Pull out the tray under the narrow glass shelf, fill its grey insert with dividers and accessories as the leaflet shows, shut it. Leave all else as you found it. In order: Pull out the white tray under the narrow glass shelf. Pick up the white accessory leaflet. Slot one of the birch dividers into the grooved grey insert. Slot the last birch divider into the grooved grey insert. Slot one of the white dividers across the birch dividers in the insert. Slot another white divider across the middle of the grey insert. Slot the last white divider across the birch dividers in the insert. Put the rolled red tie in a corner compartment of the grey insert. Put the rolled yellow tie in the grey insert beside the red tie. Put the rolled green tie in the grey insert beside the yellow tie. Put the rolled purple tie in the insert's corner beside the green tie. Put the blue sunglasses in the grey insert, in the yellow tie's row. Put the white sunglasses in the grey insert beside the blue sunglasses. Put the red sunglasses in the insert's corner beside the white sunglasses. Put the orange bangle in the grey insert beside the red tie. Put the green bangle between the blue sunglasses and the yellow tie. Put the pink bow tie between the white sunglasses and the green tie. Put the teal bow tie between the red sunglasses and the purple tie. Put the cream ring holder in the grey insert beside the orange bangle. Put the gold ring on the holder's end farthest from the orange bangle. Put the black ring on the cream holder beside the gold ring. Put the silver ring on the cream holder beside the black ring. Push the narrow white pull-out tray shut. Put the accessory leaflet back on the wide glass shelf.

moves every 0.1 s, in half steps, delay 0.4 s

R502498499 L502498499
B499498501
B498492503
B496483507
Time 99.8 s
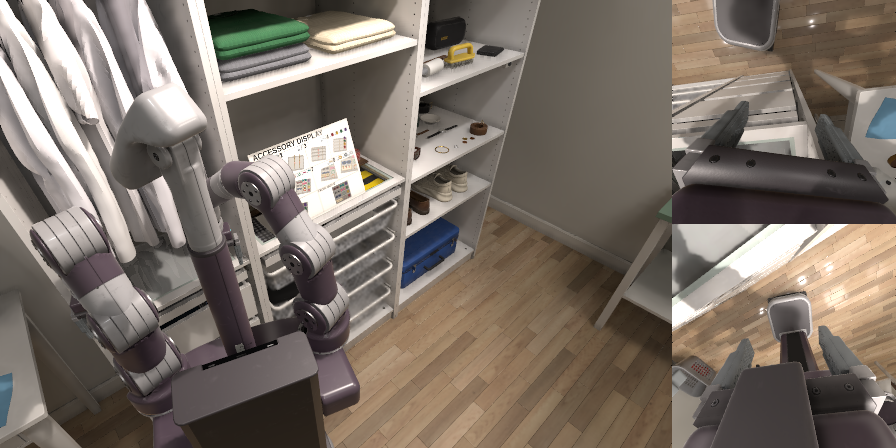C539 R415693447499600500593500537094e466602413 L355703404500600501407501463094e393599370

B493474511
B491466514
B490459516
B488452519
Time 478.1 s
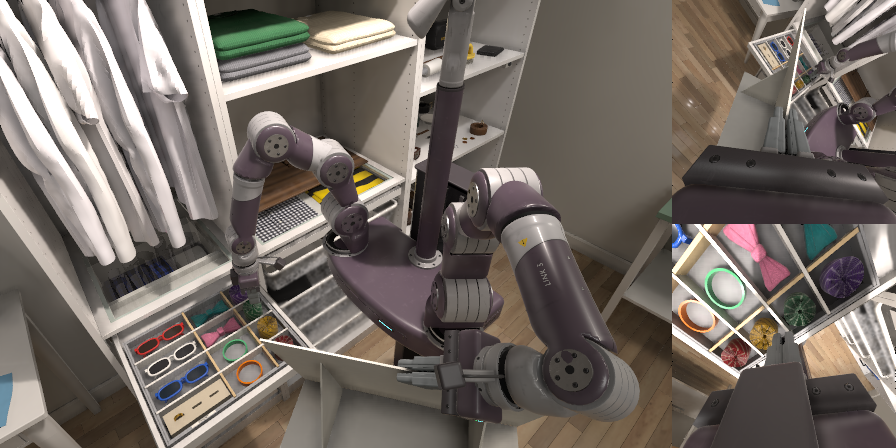C539 R435714430498600501476499597004e465593444 L522625328436563544519458589007e562584370

R446510377496476501500
R446510377496476501500
R448512380497476503500
R450512388497476503500
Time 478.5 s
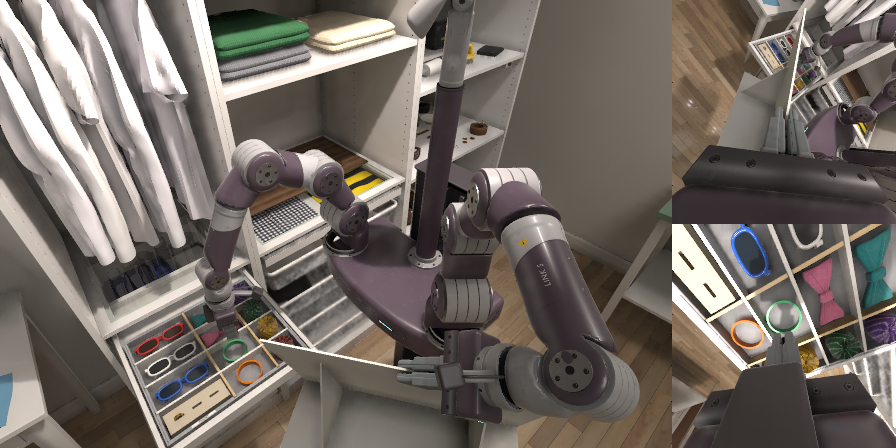C539 R424716404498600500459499591004e459601429 L522625328436563544519458589007e562584370

R458514404496480501500
R473520437496488501500
R488522470
R497514491
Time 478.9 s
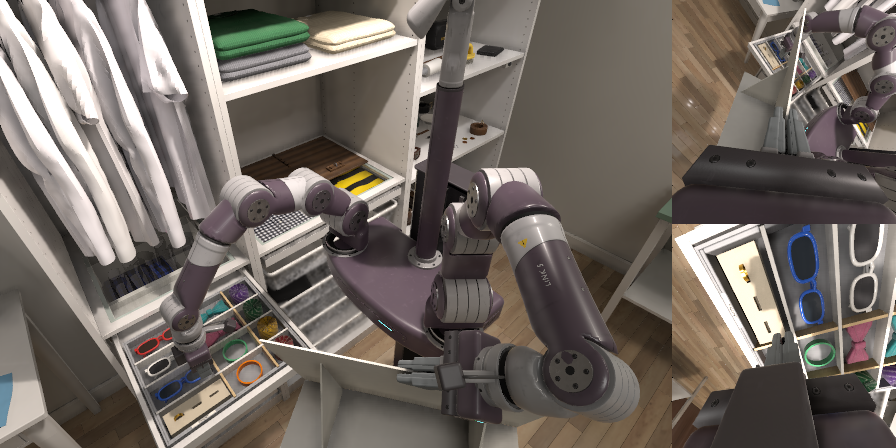C539 R411719375498600499441500581004e452618413 L522625328436563544519458589007e562584370

hold
hold
hold
hold
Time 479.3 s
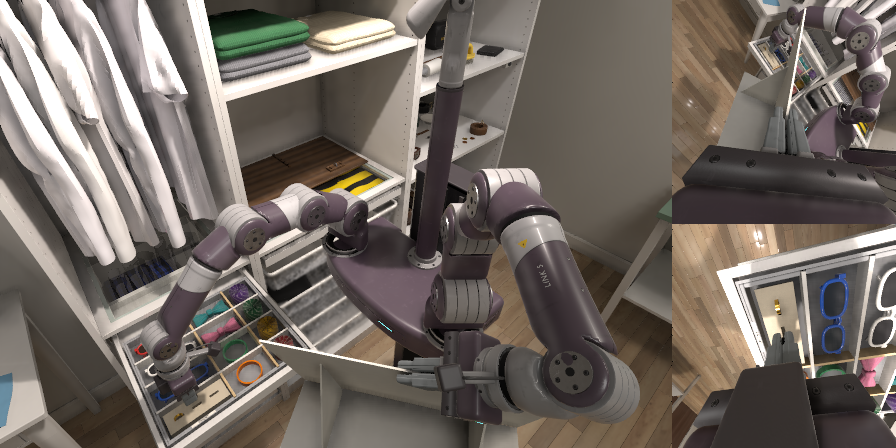C539 R408723366498600498437500578004e450626408 L522625327436563544519458589007e562584370

hold
hold
R502498506
hold
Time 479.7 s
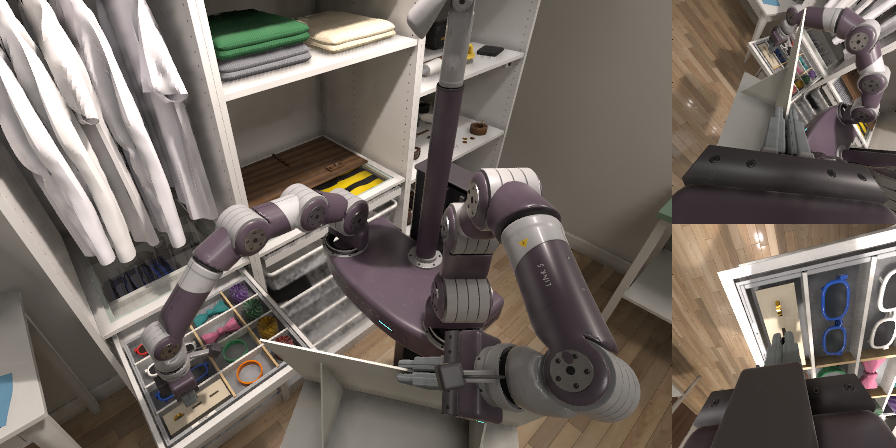C539 R408723366497600497437501578004e450627408 L522625328436563544519458589007e562584370

hold
hold
hold
hold
hold
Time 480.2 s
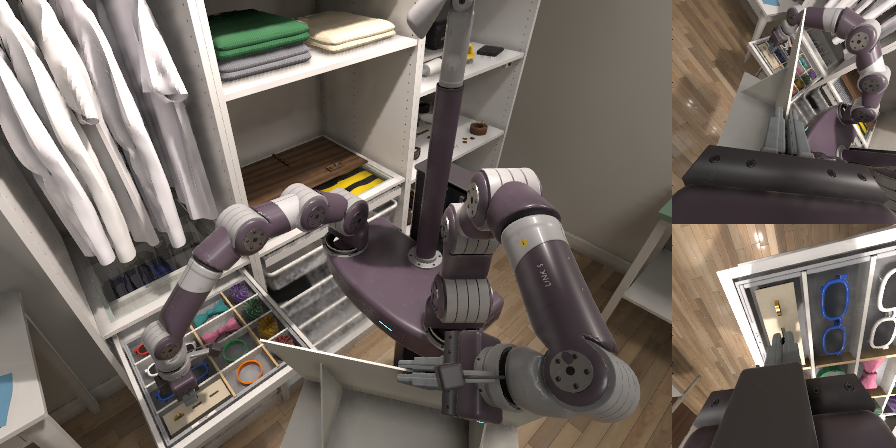C539 R408723367497600497437501578004e450627408 L522625328436563544519458589007e562584370

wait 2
R501506502500498500500
R503514501
R503516503
R503514503501498502500
R503514503
R501512502500500500500
R501510502
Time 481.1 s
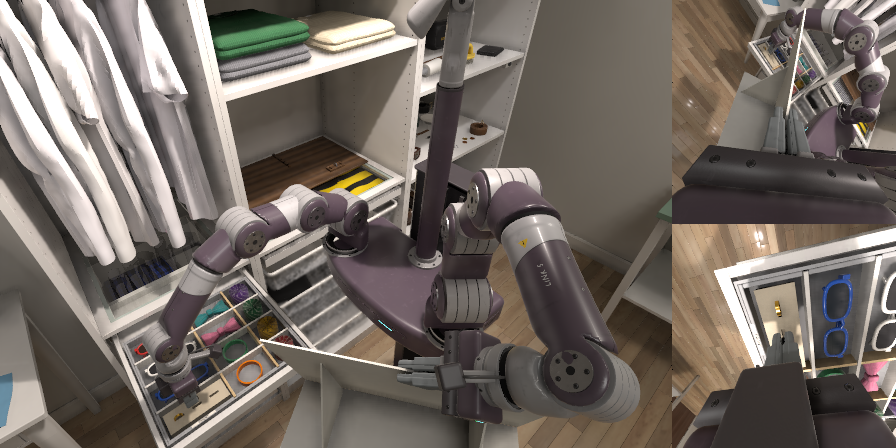C539 R408726367498600497437501577004e450628408 L522625328436563544519458589007e562584370

R501508502
hold
hold
hold
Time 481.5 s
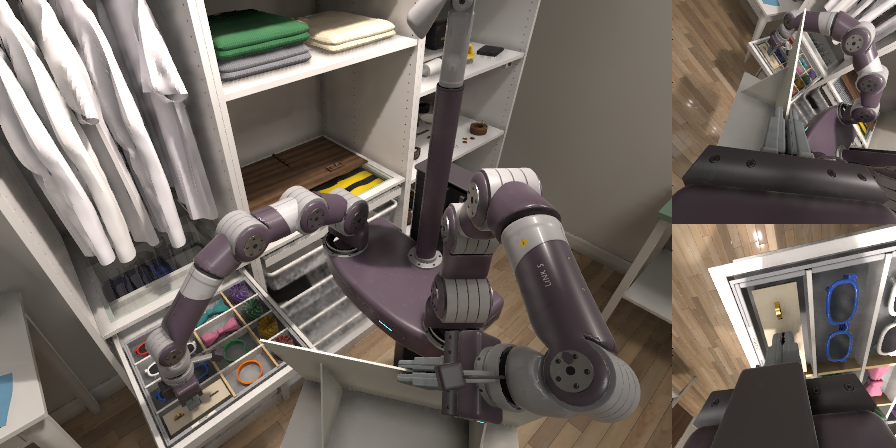C539 R408729367497600498436500577004e450630407 L522625328436563544519458589007e562584370

hold
hold
R501504502
R501510504
R501508504
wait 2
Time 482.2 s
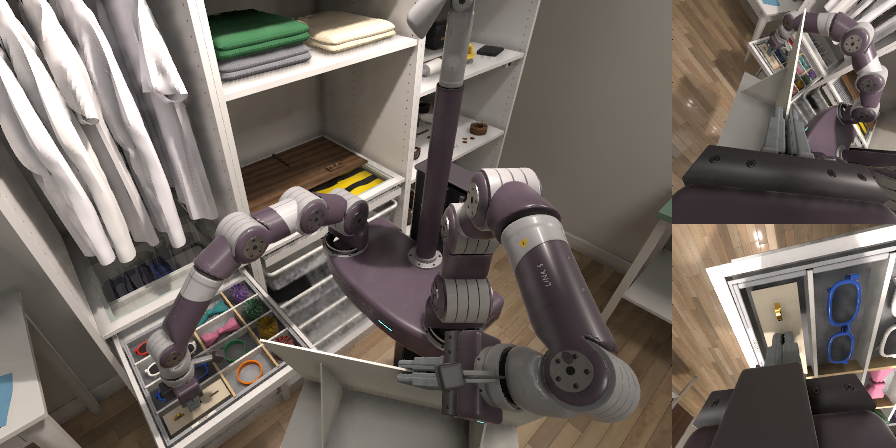C539 R408730367497600498436500577004e450631407 L522625328436563544519458589007e562584370

R501498502
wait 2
R501498502500500500510
R501498502500500500509
hold
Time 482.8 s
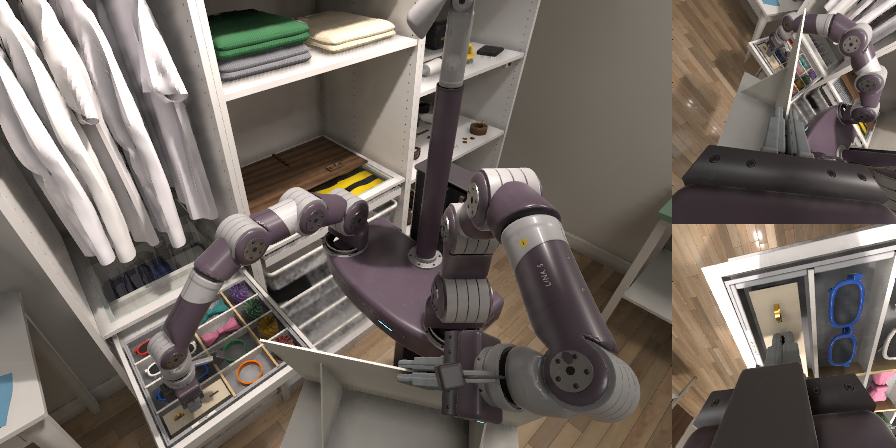C539 R408731367497600498436500577004e449632407 L522625328436563544519458589007e562584370

hold
hold
hold
hold
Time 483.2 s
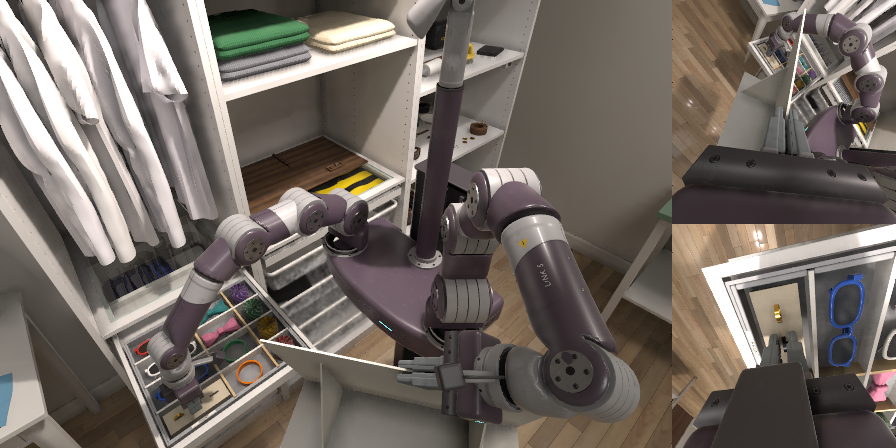C539 R408731367497600498436500577013e449632407 L522625328436563544519458589007e562584370

R501460504
R504424513500502500500
R521430552500510500500
R540456594502518499500
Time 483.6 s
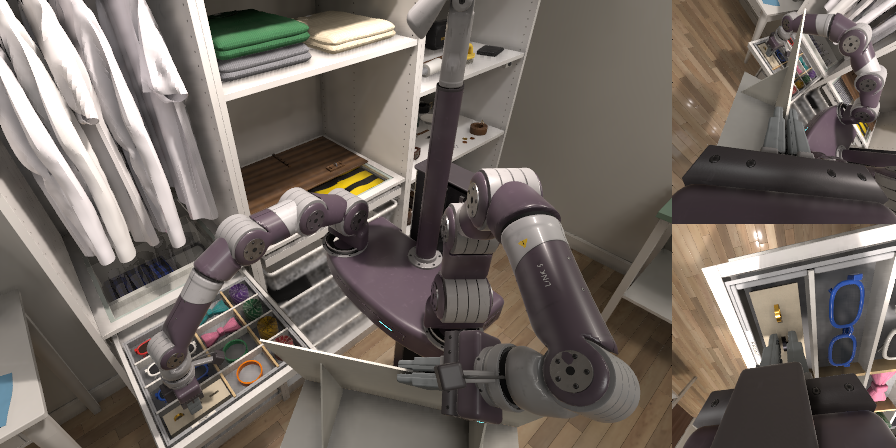C539 R408731367497600498436500577013e449632407 L522625328436563544519458589007e562584370

R550472620502522499500
R553482628502524499500
R555486627504524499500
R555486627503524497500
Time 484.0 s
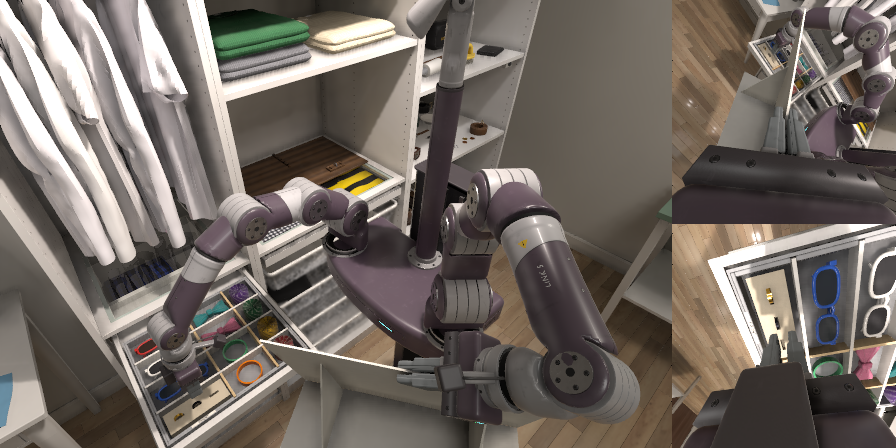C539 R411720374497600498440500580013e452621410 L522625327437563544520458589007e562584370

R555486629503524497500
R555488629504526499500
R555488629504526499500
R555486627504526499500e524464566
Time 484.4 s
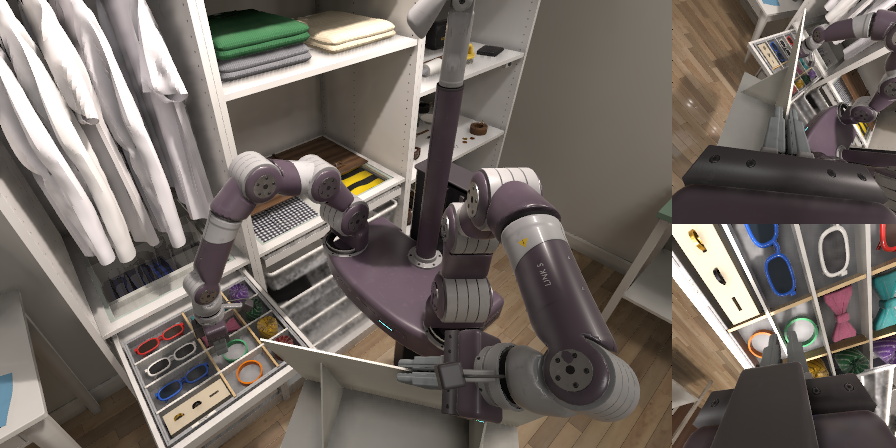C539 R423716403497600499457499590013e459602427 L522625328437563544519458589007e562584370

R555488627504526499500e522466566 Le499498498
R554488630504526499500
R552490630504524499500
R552490630502524499500
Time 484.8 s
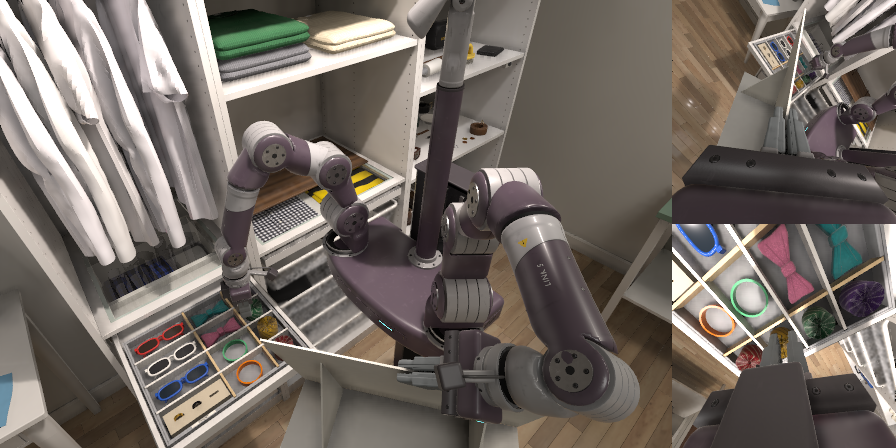C539 R435714430497600500474499597013e464594442 L522625328436563544519458589007e562583370

R551490628504524501500
R548490627504524501500e543492566
R551490628504524499500
R553488628504526499500
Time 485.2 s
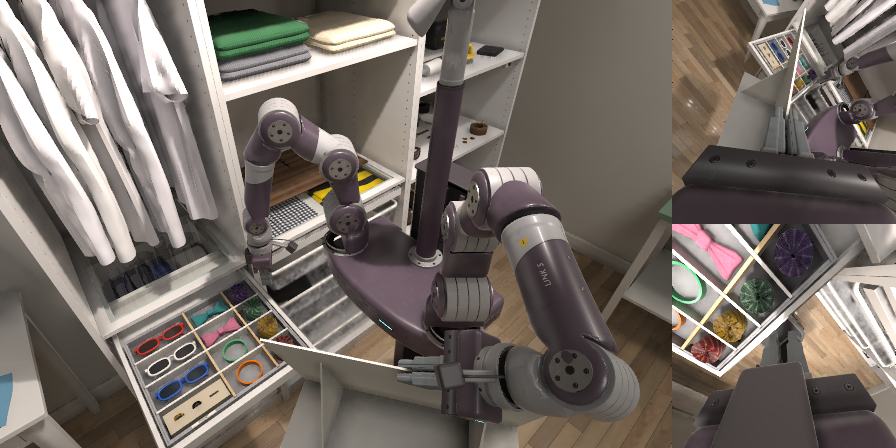C539 R445712454497600501490498600013e468589454 L522625328437564544519458589007e562583370

R560488623504526499500e547494554
R567488621506526500500e554498548
R579490617506526500500e555500545
R587490610504524499500e551502546
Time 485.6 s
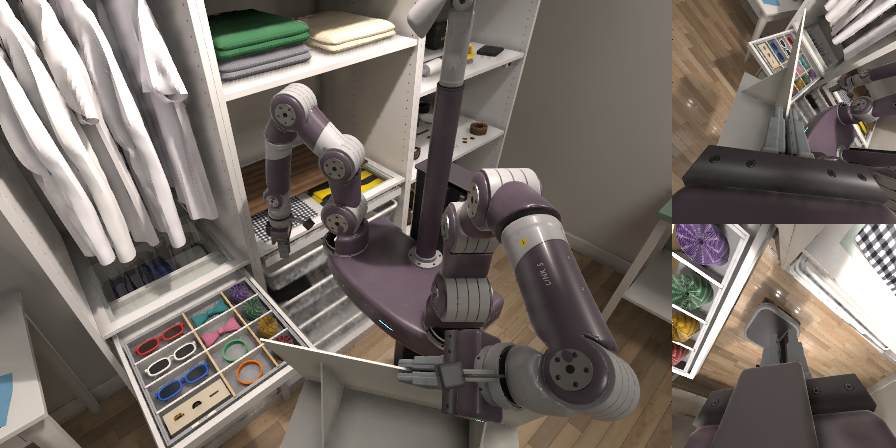C539 R456711481497600502508498600013e475587470 L522625328436564544519458589007e562584370

R590490607504524499500e552504542
R588490608506526498500
R574492616506526498500
R554494625504526499500
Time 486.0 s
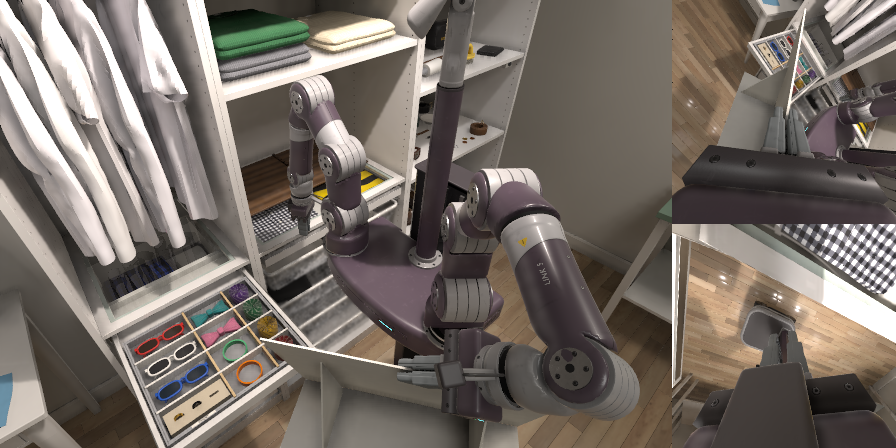C539 R473709509496600504529497596013e488587485 L522625328436564544520458589007e562584370

R530496633504528499500
R508496639504530499500
R489496638504528499500
R475496635504526499500
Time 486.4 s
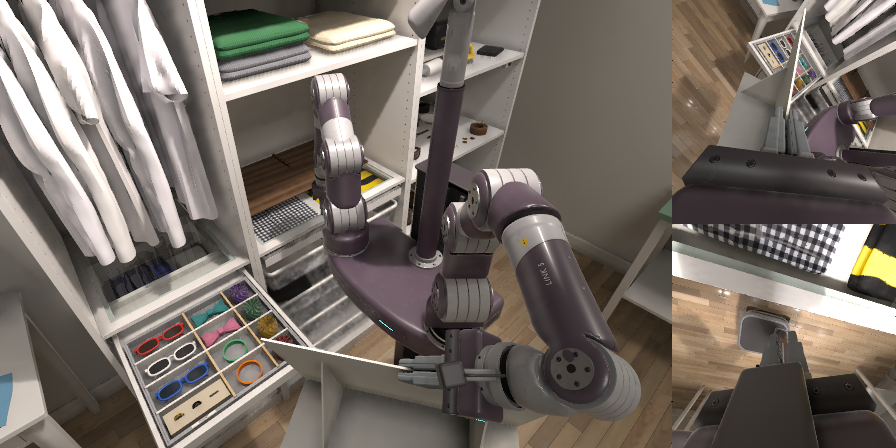C539 R487707530496600506544496590013e495588492 L523625328436563544520458589007e562584370

R466496633504526501500
R462496633504526501500
R461496631504524501500
R463496624505522503500
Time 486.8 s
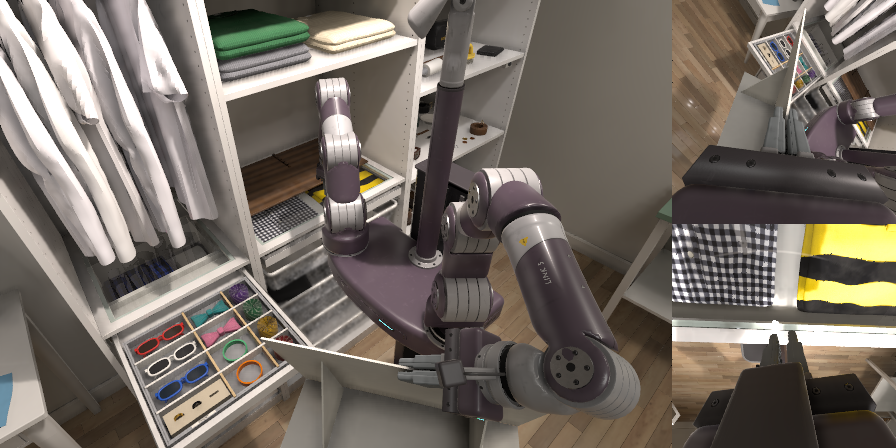C539 R487706562498600507564496577013e495599511 L523625328436564544520458589007e562584370

R475498578505514503500
R490500527504506501500
hold
hold
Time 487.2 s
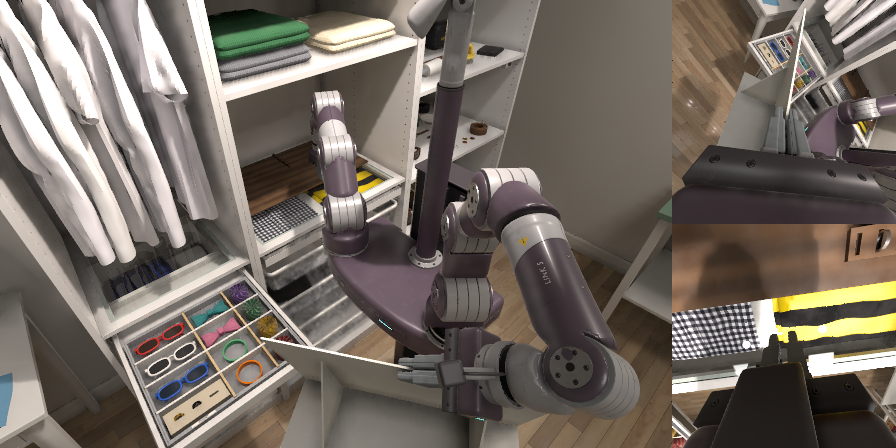C539 R481706587499600508575496566013e492610522 L523625328437564544520458589007e562584370

hold
hold
hold
R497498499
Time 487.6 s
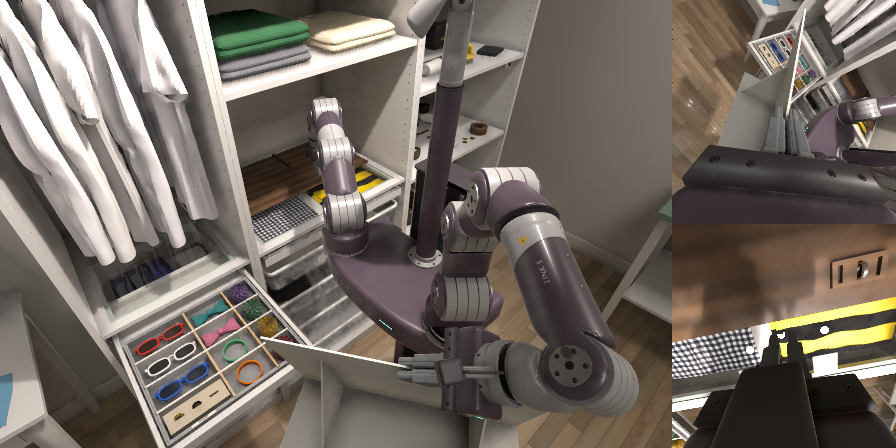C539 R478706593498600510578495562013e490617527 L523625328436564544519458589007e562584370

hold
hold
hold
R501498497
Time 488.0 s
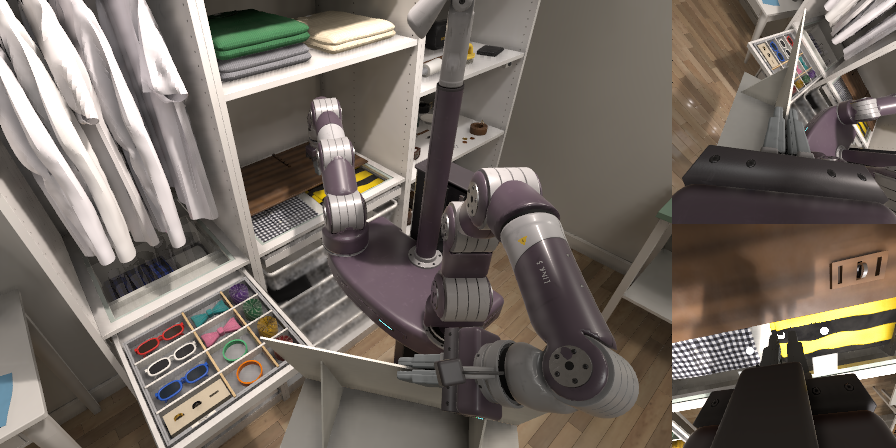C539 R478706593498599510578495562013e490617527 L522625329436564544519458589007e562584370

B497498500
B487492500
B474484501
B463477502
B455472502
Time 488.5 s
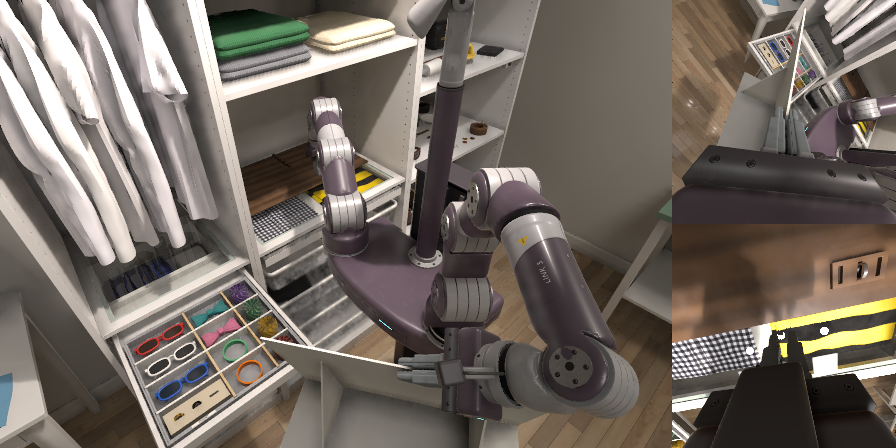C539 R478706593498599510578495562013e490617527 L522625328436564544519458589007e562584370

B452470501
B453471501
B460476501
B470482501
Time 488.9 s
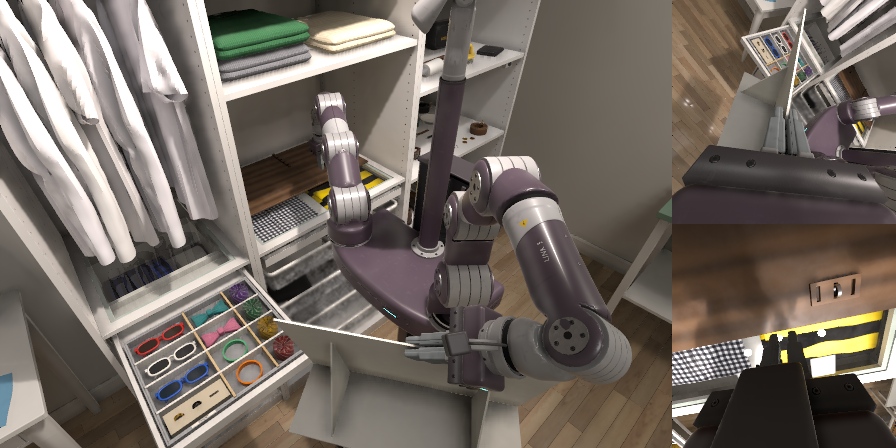C539 R482705606498599511578495563013e494617538 L528625341436563544519458589007e566584381

B484490501
hold
hold
hold
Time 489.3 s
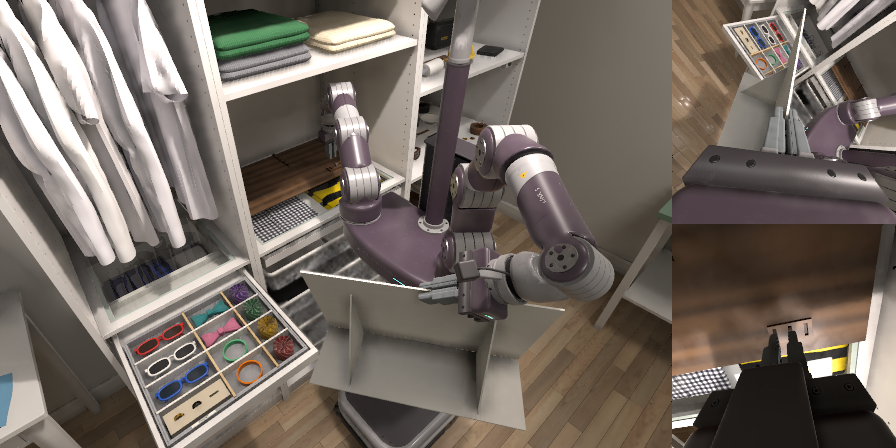C539 R490706629498600510578495563013e502617562 L536625365436564543519459589007e574584405

hold
hold
hold
hold
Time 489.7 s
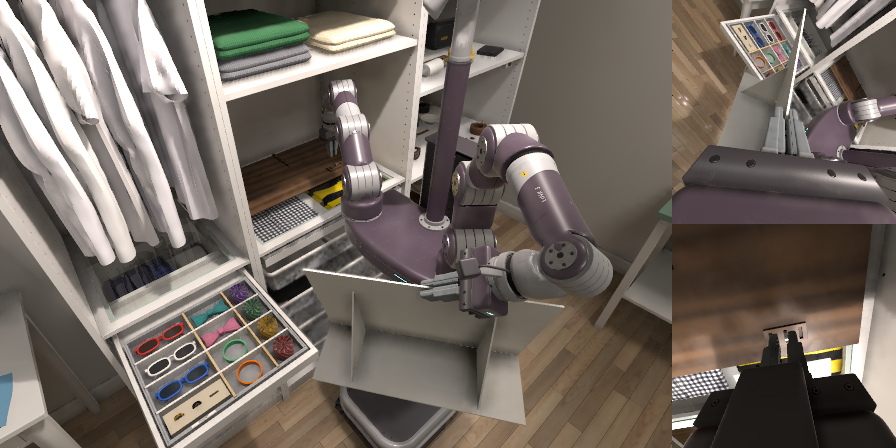C539 R489705629498599510577495563013e502616563 L536626364436563544519458589007e575584406

hold
hold
hold
hold
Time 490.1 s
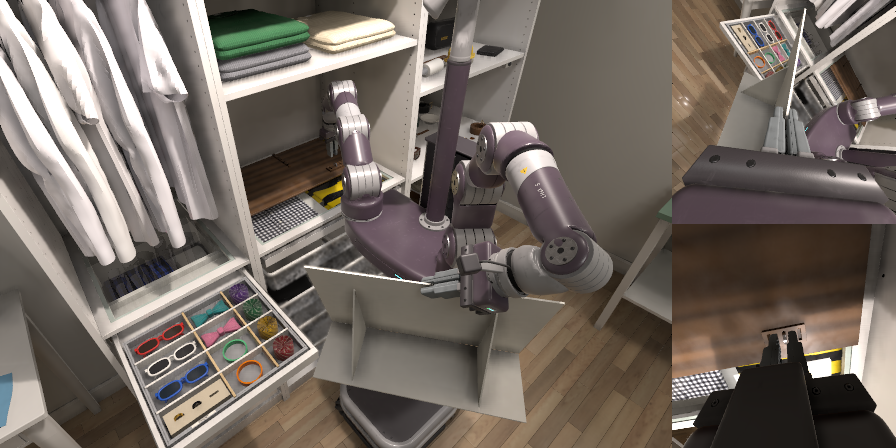C539 R490706630498599510578495563013e502617564 L536625366436564543519458589007e575584407

hold
hold
R509524489492500501500
R517548482485500500500
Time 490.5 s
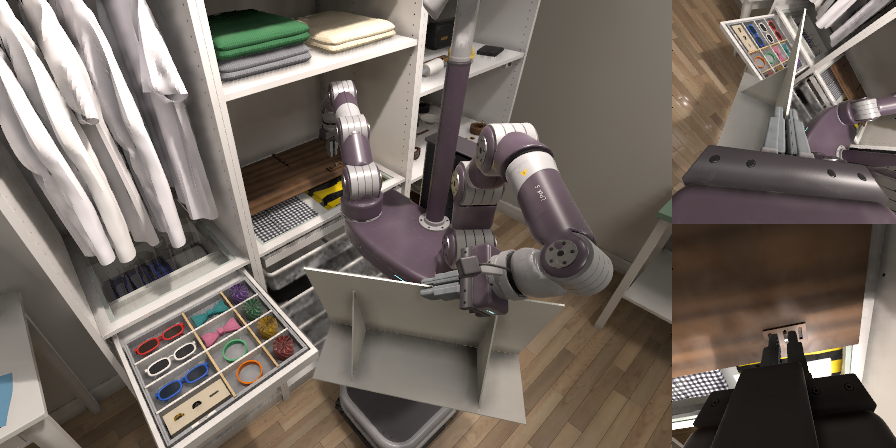C539 R490706629498599510578495563013e502617563 L536625365436564543519458589007e575584407

R513554487490500501500
R505542496496500499500
R501522497
hold
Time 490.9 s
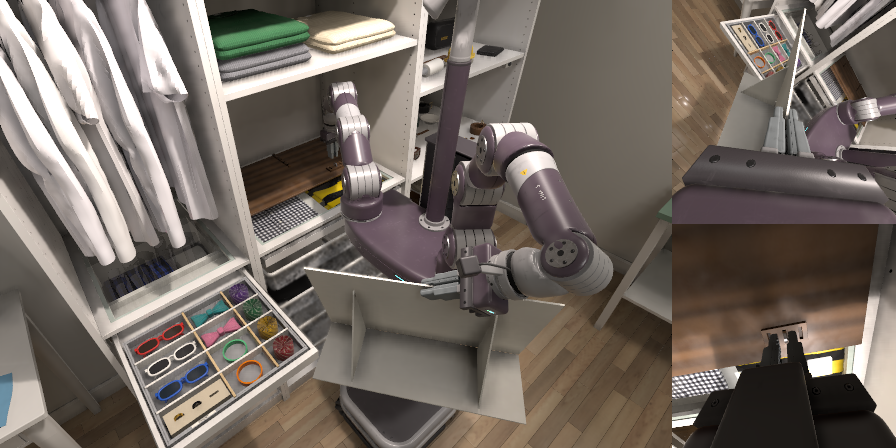C539 R491709628498600506578498563013e502618564 L536625365436564543519458589007e575584407

hold
hold
R499498498501500502487
hold
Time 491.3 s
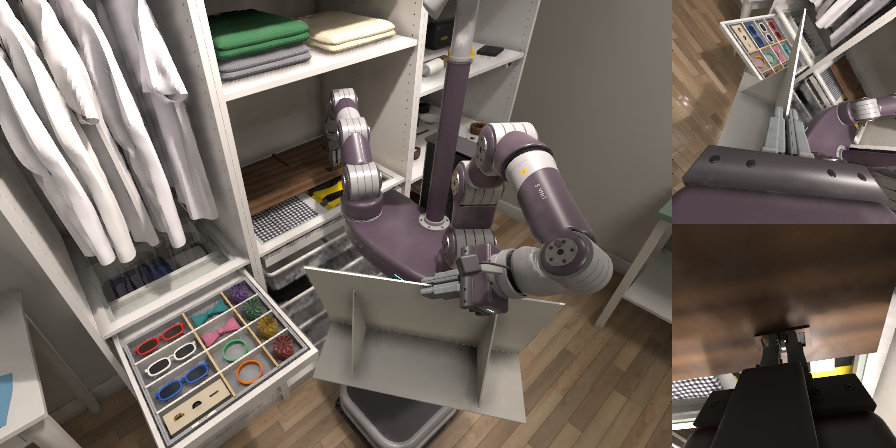C539 R492717628498600502578500563013e503625567 L536625365436564543519458589007e575584407

hold
hold
hold
hold
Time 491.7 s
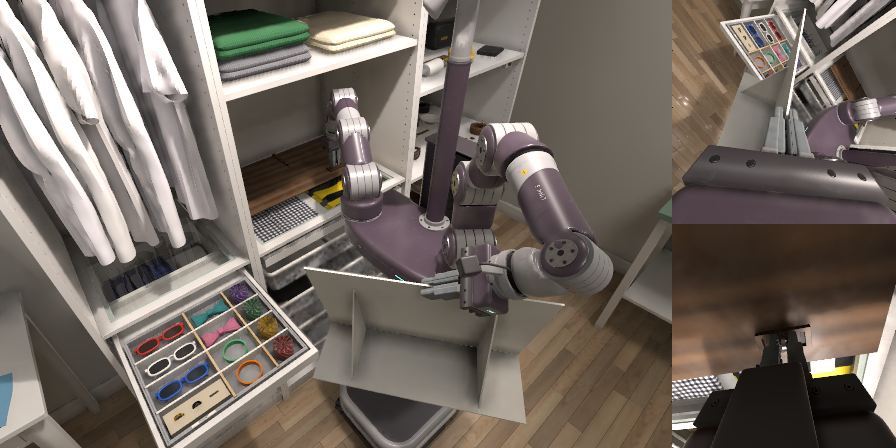C539 R492717628497600502578500563013e503625567 L536625365436564543519458589007e575584407

hold
hold
hold
hold
hold
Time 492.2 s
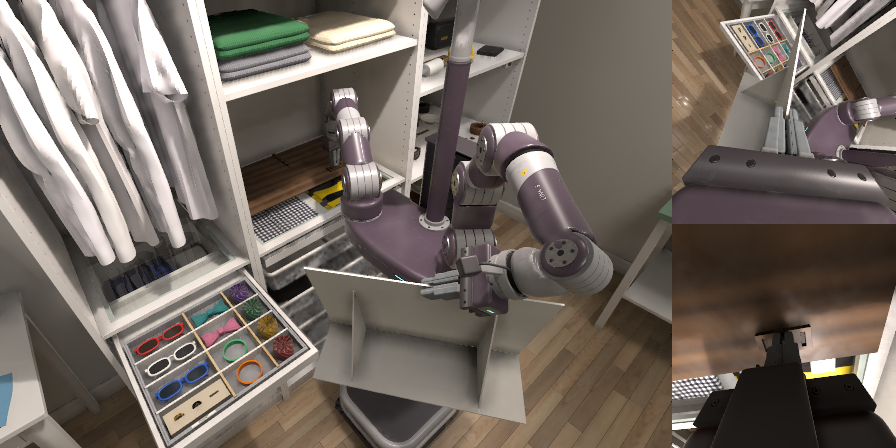C539 R492717628497600503578500563004e503625567 L536625365436564543519458589007e575584407

hold
R501498497
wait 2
R501476496
R502452493
R503432478
R505428465
R503452472
hold
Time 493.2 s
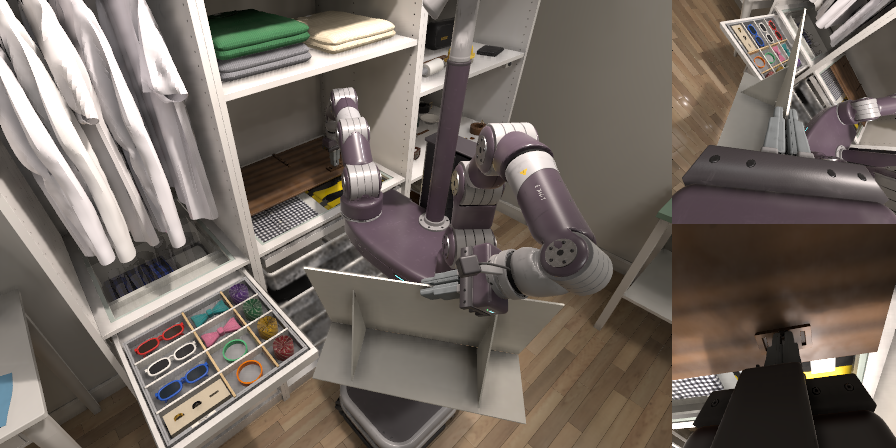C539 R492715627497600503578500563004e503623567 L536625365436564543519458589007e575584407

R499498498
hold
hold
hold
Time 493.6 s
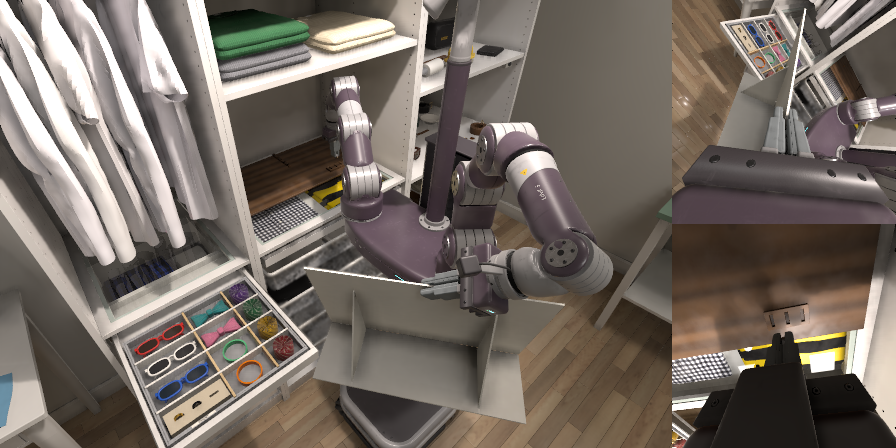C539 R493703622497600503578500563004e504613561 L536625365436563543519458589007e575584407

B503503500
B511511499
B522522499
B531532499
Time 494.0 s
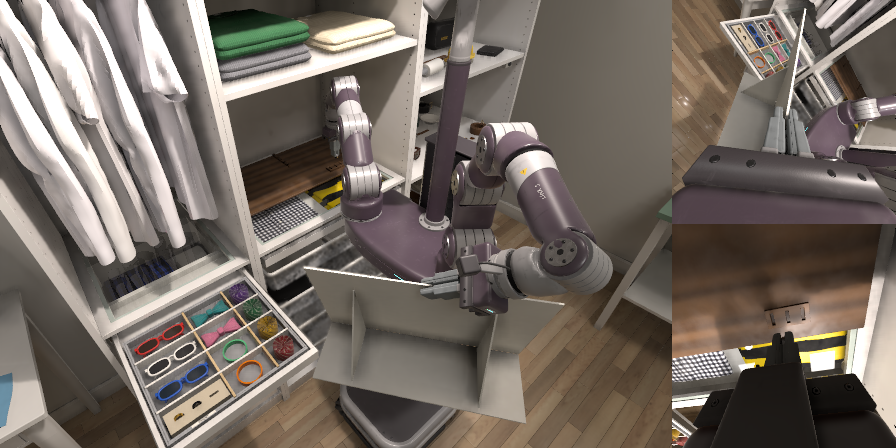C539 R493703623497600502578500563004e504613561 L536625365436564543519458589007e575584407

B535536498
R501492489502500499500 B535535498
B529530498
B519520499
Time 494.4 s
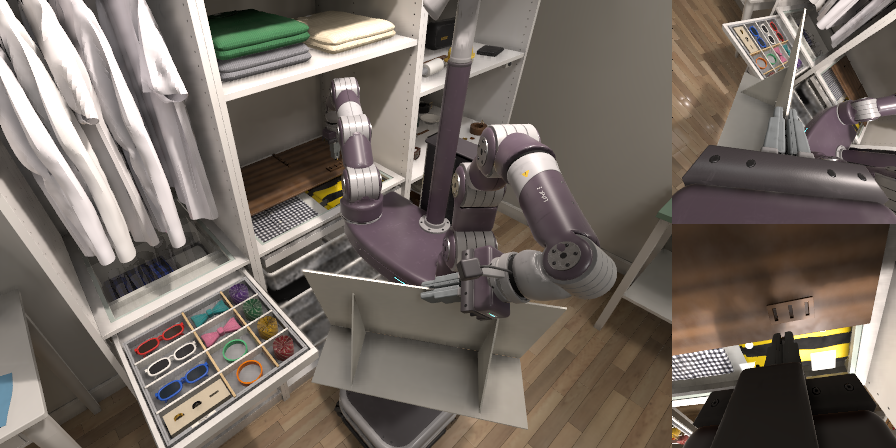C539 R493704618497600502578501563004e504612554 L536624361436564543519459589007e574584400

R500508513
hold
hold
hold
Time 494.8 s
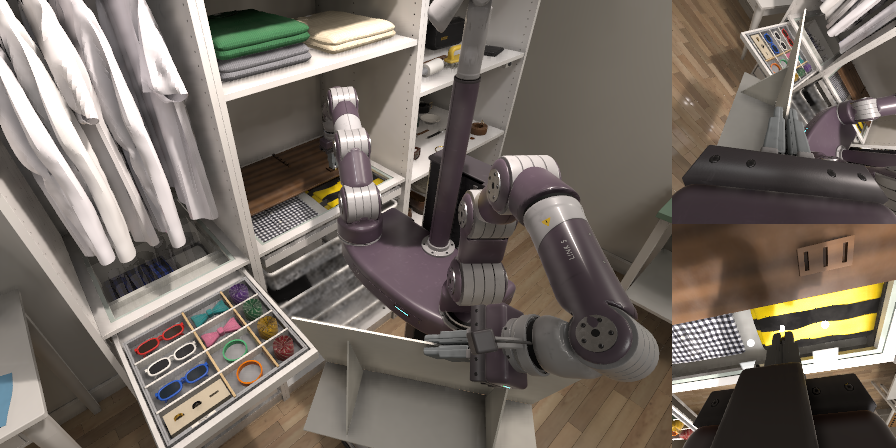C539 R492701594498600504578500563004e502612534 L533626336436563544519458589007e572584380

hold
R503494482500498500500
R517498442500490500500
R529502398500482500500
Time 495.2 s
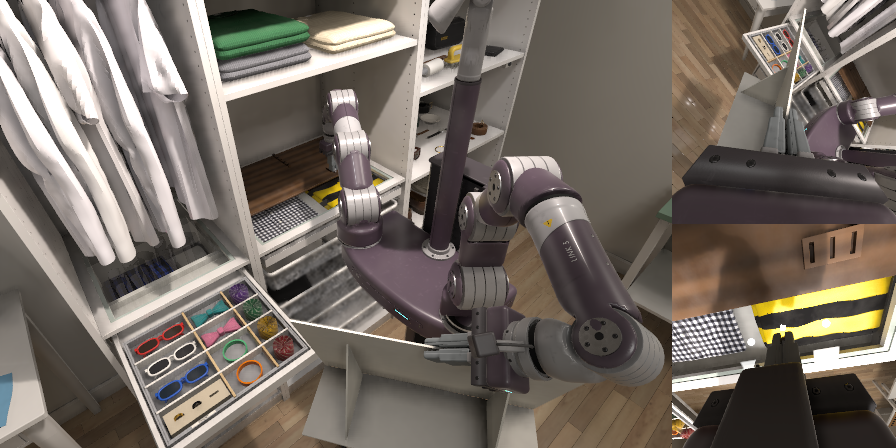C539 R491703594498600502578500563004e502613532 L533625337436564544519459589007e572584377

R536500374500476500500
R538498365497476499500
R531500363497476499500
R522502364497474499500
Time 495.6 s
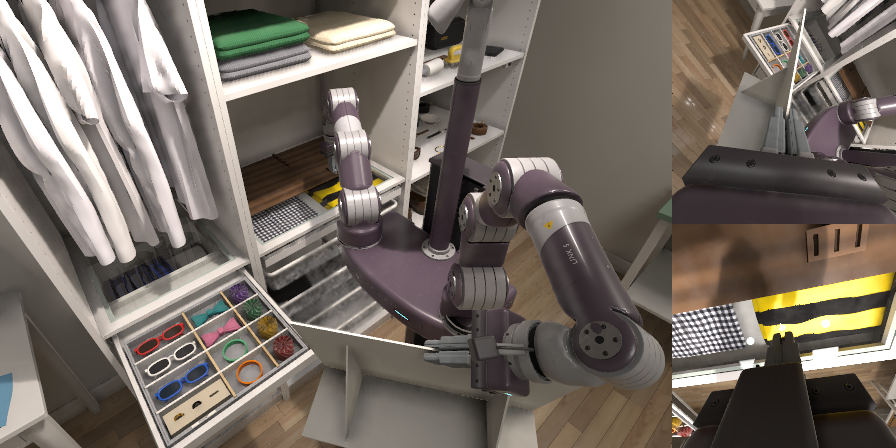C539 R493703589498600503576500565004e503609529 L533625336436564544519458589007e572584377

R506504365497472499500
R486504368497472499500
R462506373497472499500
R441508380496472499500
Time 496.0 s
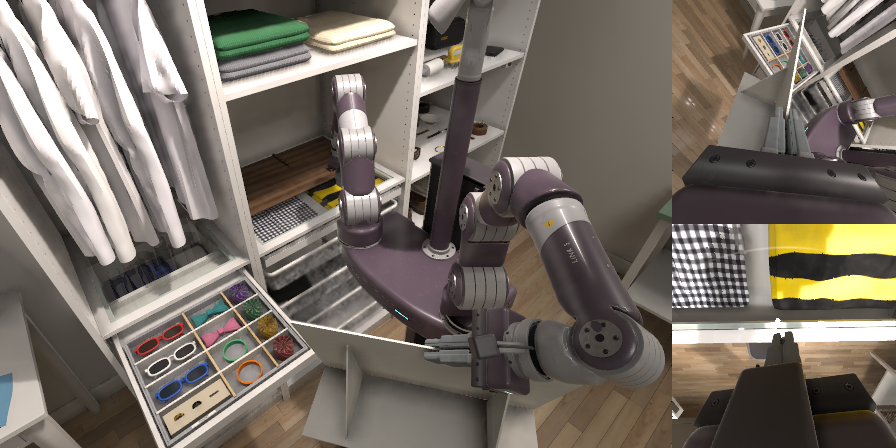C539 R500704561497600503564499577004e507595513 L533625336436563544519458589007e572584377

R422508391496472501500
R412508399496474501500
R414510398498476501500
R419510394497476503500
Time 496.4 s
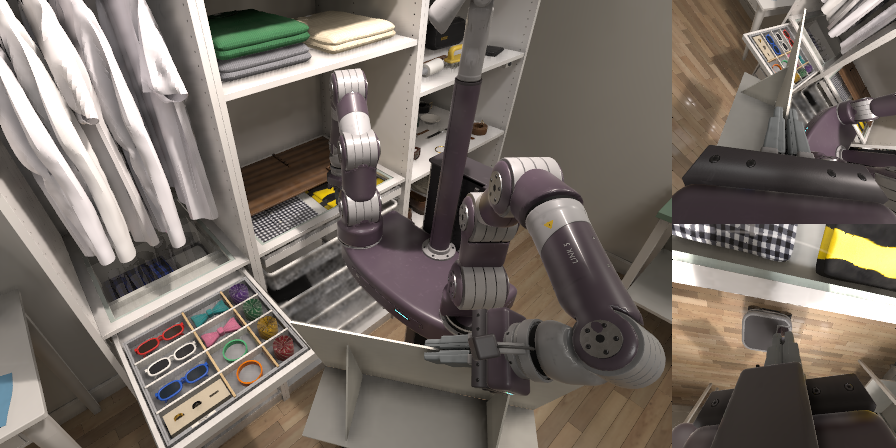C539 R496705530498600503544498590004e504587495 L533625336436563544519458589007e572584377

R426508385497474503500
R436508382497474503500
R447508377496474501500
R453508372496474501500
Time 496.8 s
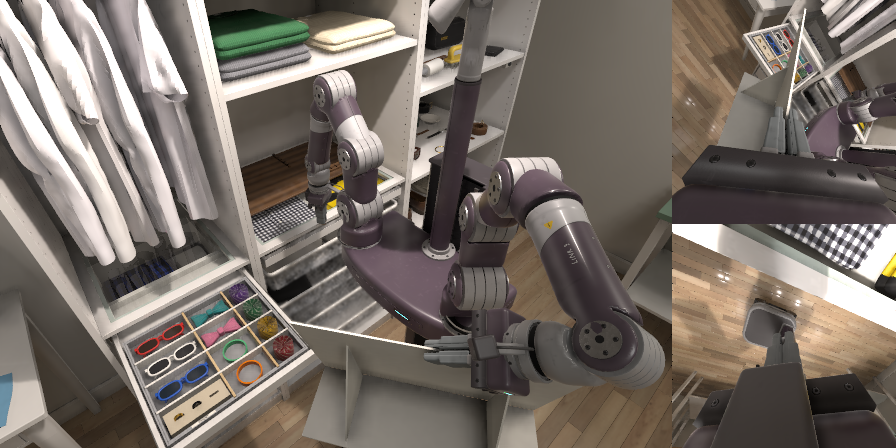C539 R480707511499600502529498596004e497586488 L533625335436564544519458589007e572584377

R459508370494474502500
R461510370494476502500
R459510370496478501500
R457510369496476501500
